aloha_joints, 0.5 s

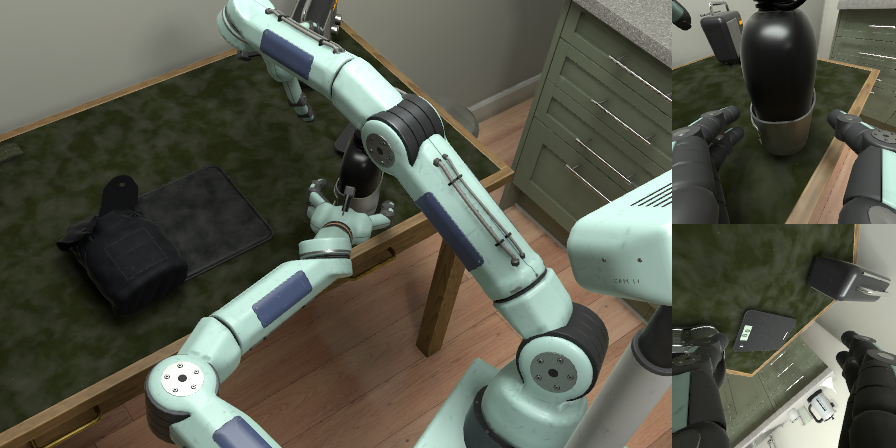R joints -5 55 -27 39 -67 98 25, 750 -518 230, -3 -63 -78, 50 -68 53, 150, tips 0 -87 177, 15 86 178, -15 86 179. L joints -2 91 63 94 47 -37 -22, 556 -415 73, 33 -84 -42, -93 -36 -1, 115, tips 0 70 177, 15 -68 178, -15 -68 178. Torso joints 394. Camera 21 536 1265, 33 -56 -76, -82 -57 6
[-0.027, 1.593, 1.106, 1.637, 0.819, -0.647, -0.380, 0.76, 0.000, 0.070, 0.177, 0.015, -0.068, 0.178, -0.015, -0.068, 0.178, -0.092, 0.959, -0.468, 0.681, -1.172, 1.716, 0.434, 0.99, 0.000, -0.087, 0.177, 0.015, 0.086, 0.178, -0.015, 0.086, 0.179, 0.394]

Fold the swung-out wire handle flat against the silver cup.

[0.061, 1.466, 1.152, 1.831, 0.900, -0.725, -0.329, 0.76, 0.000, 0.069, 0.177, 0.015, -0.069, 0.178, -0.015, -0.068, 0.178, -0.092, 0.960, -0.467, 0.686, -1.173, 1.710, 0.441, 0.99, 0.000, -0.087, 0.177, 0.015, 0.086, 0.178, -0.015, 0.086, 0.179, 0.395]
